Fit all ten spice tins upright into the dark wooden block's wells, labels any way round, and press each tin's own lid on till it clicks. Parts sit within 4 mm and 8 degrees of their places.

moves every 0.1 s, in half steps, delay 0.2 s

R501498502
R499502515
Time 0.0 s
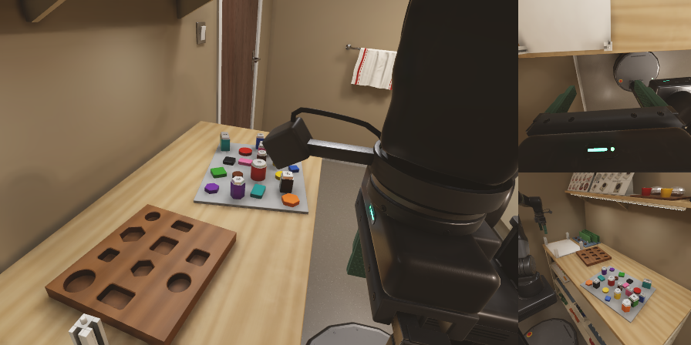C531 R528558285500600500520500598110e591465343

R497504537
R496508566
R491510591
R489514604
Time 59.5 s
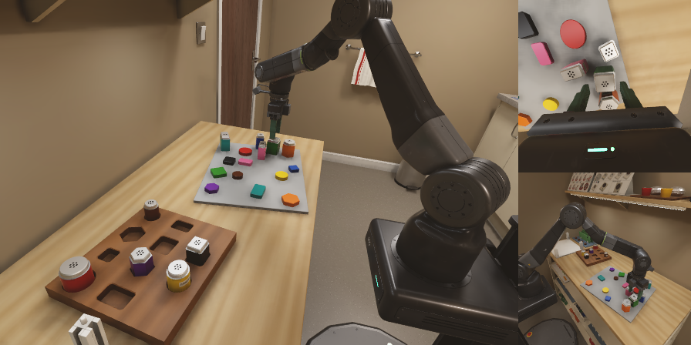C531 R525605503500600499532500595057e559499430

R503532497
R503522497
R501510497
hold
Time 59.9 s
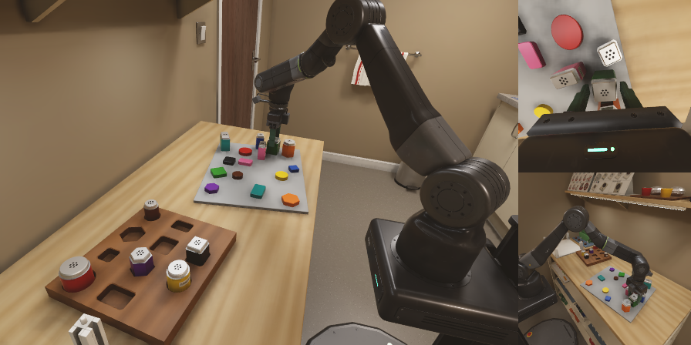C531 R525613503500600499531501595057e557502432

hold
hold
R502498499500500500476
hold
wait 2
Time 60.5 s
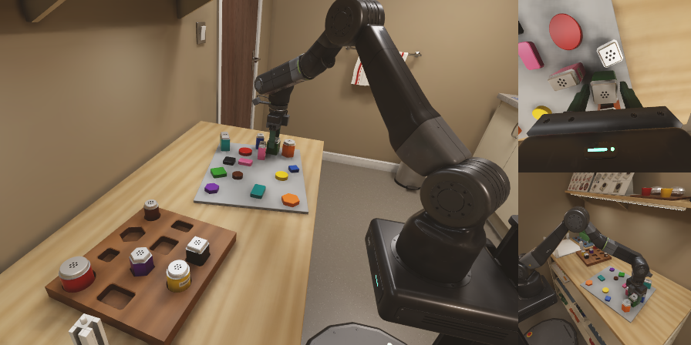C531 R525614503500600500531501595057e557503433

hold
hold
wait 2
R501478497
R501454497
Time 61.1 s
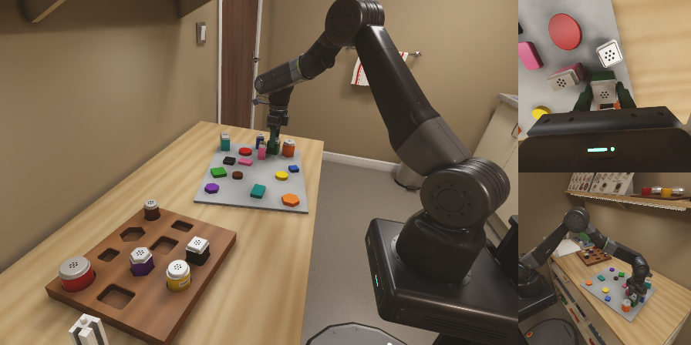C531 R525614503500600500531501595043e557503433

R501428497
R501416496
R495422483
R485436467
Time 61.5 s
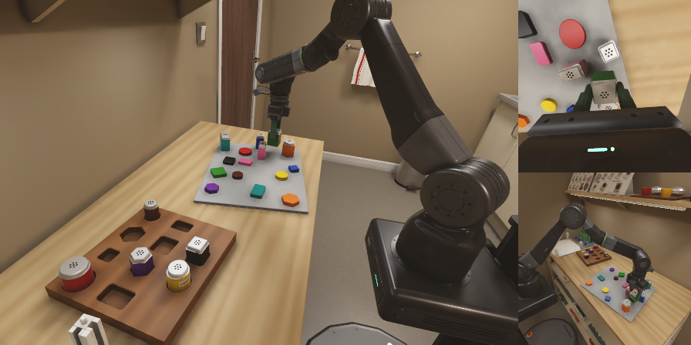C531 R525603503500600500531500595043e559499430

R472454440
R463470417
R457482405
R456490403500502500500
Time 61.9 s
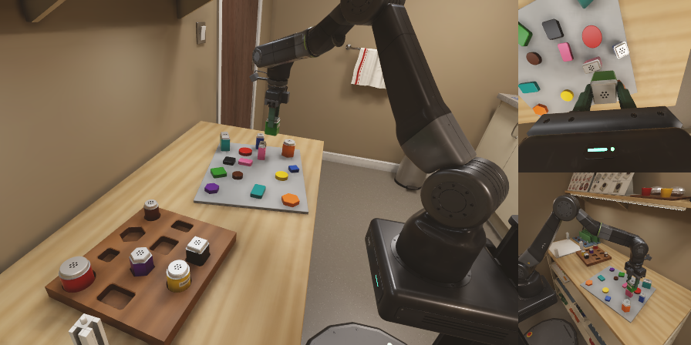C531 R520591493500600500531500595043e560491422

R456496403
R454500403
R454498403
R456498403
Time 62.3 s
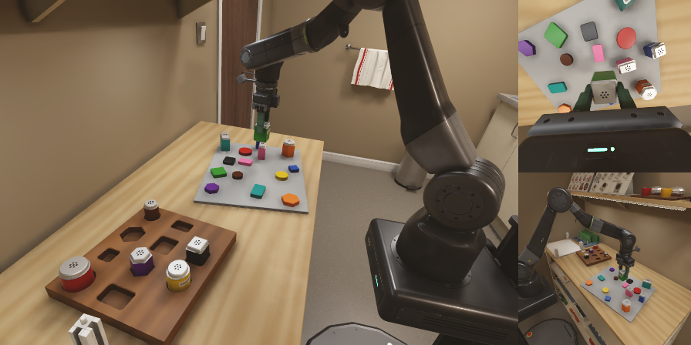C531 R510589472500600500532500595043e559485409

R456498403
R455498405
R454498403500502500500
R456498403
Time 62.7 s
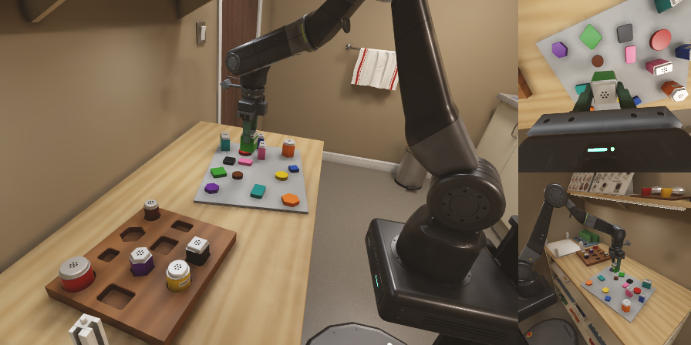C531 R500589451500600500532500595043e556481398

R456498403
R455498405
R455498405
R457500405
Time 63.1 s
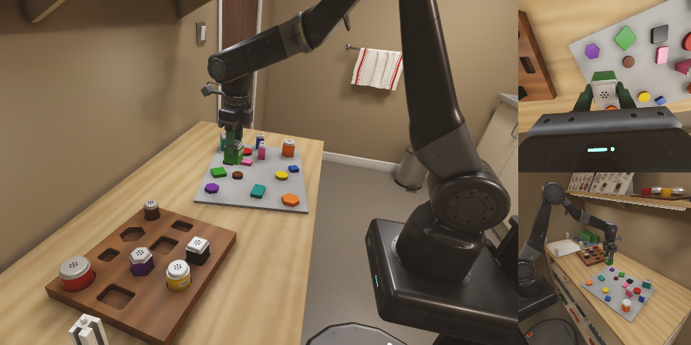C531 R489589430500600501533499594043e554479387

R456498403
R455498405
R455498405498502501500
R455500405
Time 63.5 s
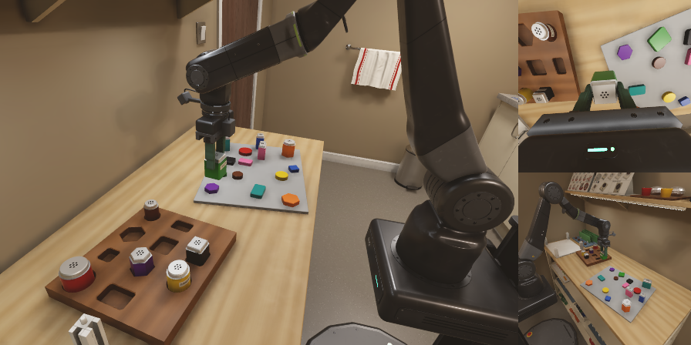C531 R479589409500600501533499594043e550479378

R457500405
R457500405
R455504405
R456508409
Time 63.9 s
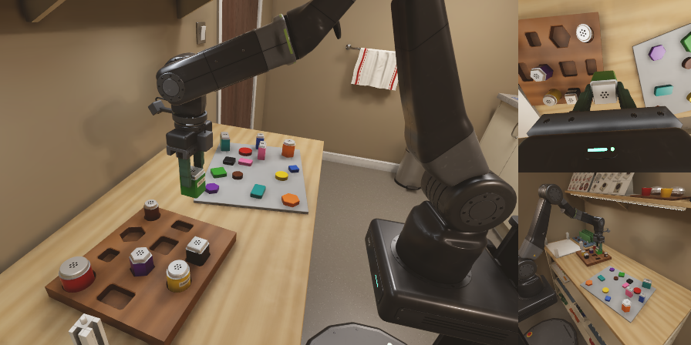C531 R467590385500600500534500594043e544482366

R462514422
R472520438
R484524463
R495524485
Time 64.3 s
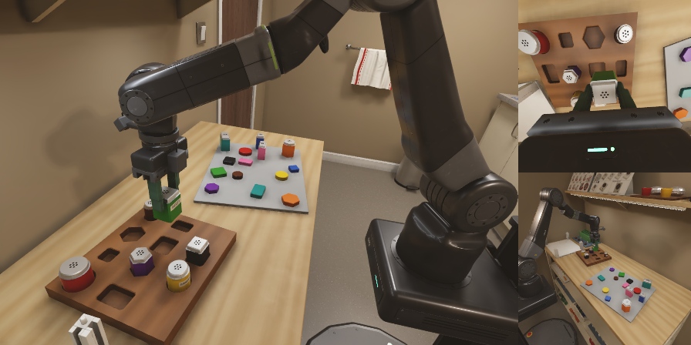C531 R459592369500600500534500594043e539486360

R501514497
hold
hold
hold
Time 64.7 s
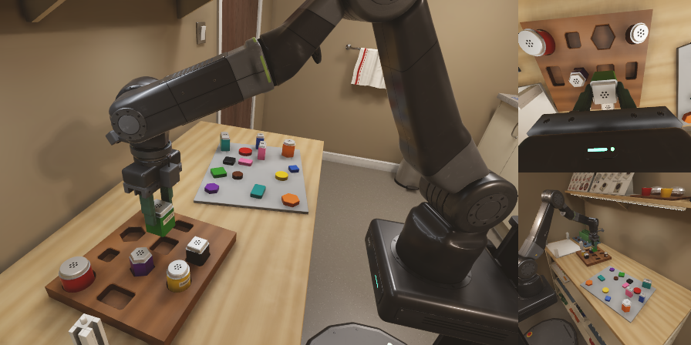C531 R458597365500600500534500594043e536489357

hold
hold
R501498504
hold
R503498503
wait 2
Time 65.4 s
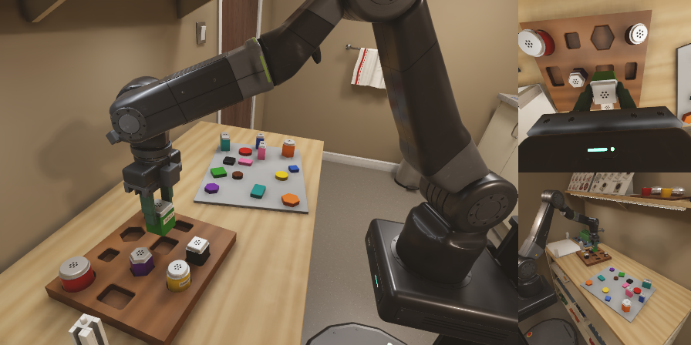C531 R458597366500600500534500594043e536489357

R503518501500502500500
R502538499
R502548499
R503550501
R504542501
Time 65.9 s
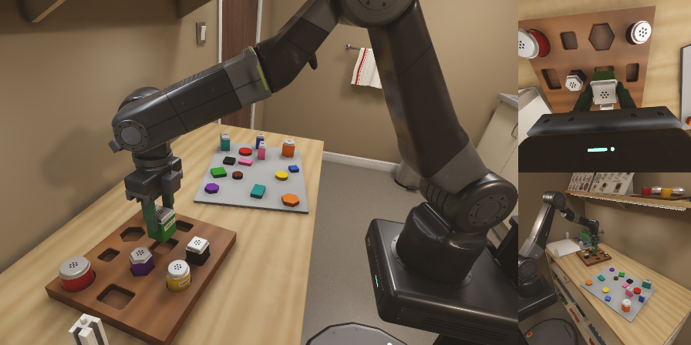C531 R458604366500600500535500594043e533492357

R503532501
R502524499
R503520501
R503512501
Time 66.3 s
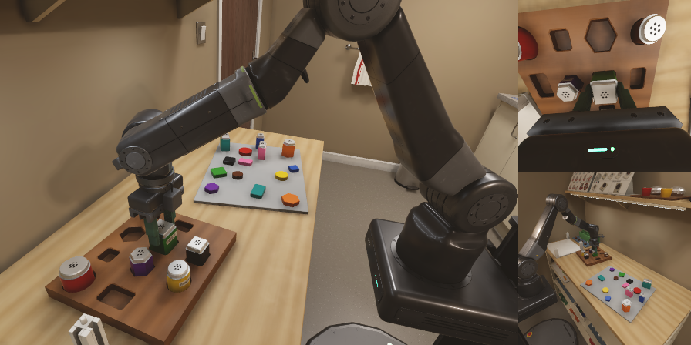C531 R458612366500600500535500594043e530495357

hold
hold
R502500499500500500511
hold
hold
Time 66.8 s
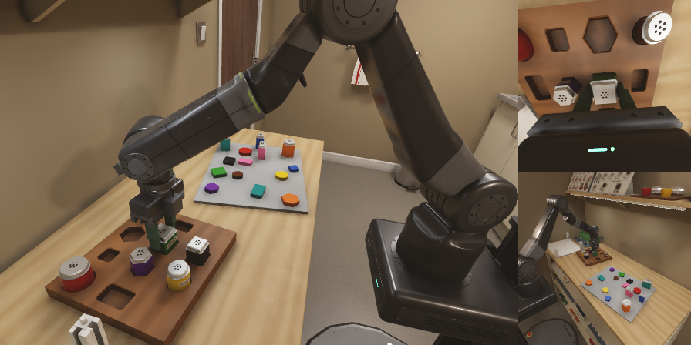C531 R458614366500600500535500594043e529496357

hold
hold
hold
R503478501
R503456503
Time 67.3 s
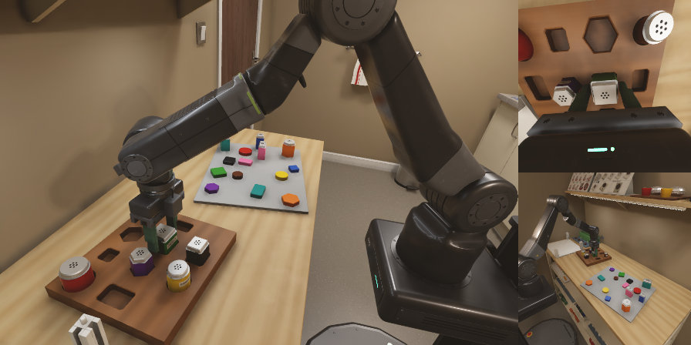C531 R458614365500600500535500594054e529496357

R505442509
R510438518
R521446546500498500500
R534460573500496500500
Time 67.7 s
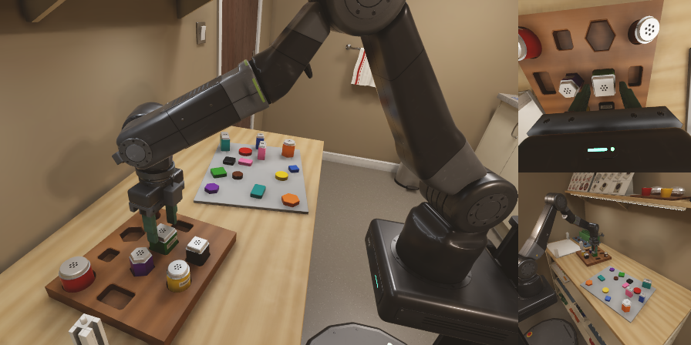C531 R458606366500600500535500594054e533492357

R541476590500494500500
R545488595500494500509
R545494595500494500500
R543496595502494499500
